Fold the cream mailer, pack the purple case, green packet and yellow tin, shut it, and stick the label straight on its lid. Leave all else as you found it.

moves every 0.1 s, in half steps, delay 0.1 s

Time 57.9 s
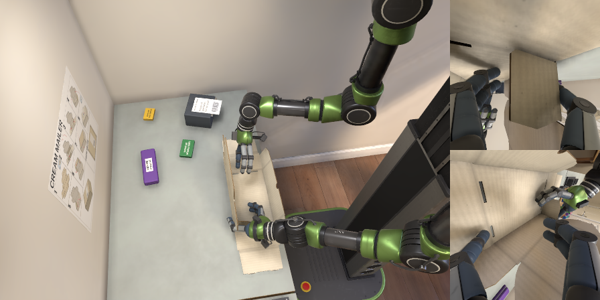C557 R509778411491561422529426439085t500435643i512538646m488538646e600709423 L506789368451558566416491446074t500543646i512452646m488452646e613709312

R485506577514492543500t500521502 Lt500502500
R482510578514492541500 Lt500502500
R474514572514492541500
R454518550513490536500t500502500 Lt500501500
R436522523514488534500
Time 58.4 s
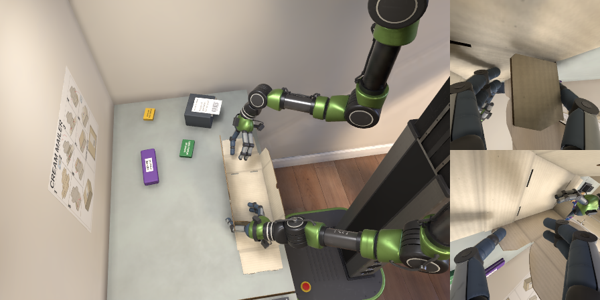C557 R504779427477564427553445435061t500460646i512538646m488538646e600709421 L506789368452558566416491446079t500548646i512452646m488452646e613709312

R433522497512490528500
R444518476509492521500
R471512453
R501506438
R535502443500498498500 Lt500499499i500497502
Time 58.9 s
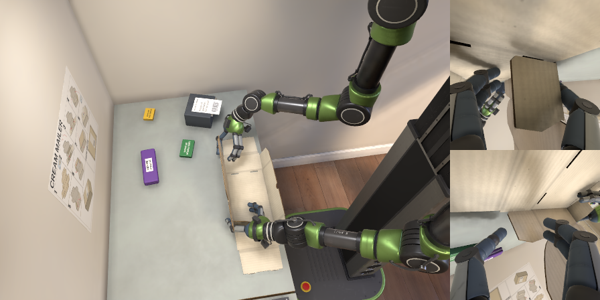C557 R493783424471564429565459436060t500461646i512538646m488538646e597709423 L506789368452558566416491447080t500549646i512452646m488452646e613709312

R562498458501498496500
R577496464502504490500
R583496457504510483500 Li500496502
R567496439504516474500 Lt500499500
R542496422506522468500
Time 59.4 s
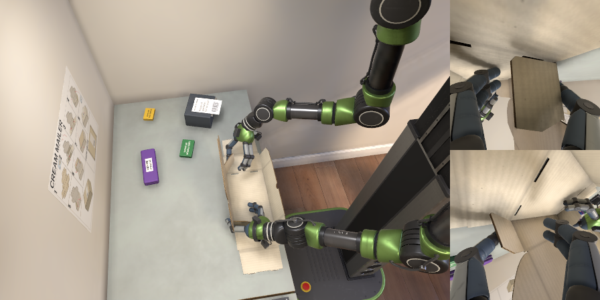C557 R507782414473568431560456433061t500460646i512538646m488538646e612707421 L506789367452558566416491446080t500549645i512452647m488452646e613709312

R507496413506526468500
R479496410505528470500t500502499 Lt500499501
R463496425504524476500 Li500495501
R461496443502518482500t500502500
R471498468501510490500t500502500
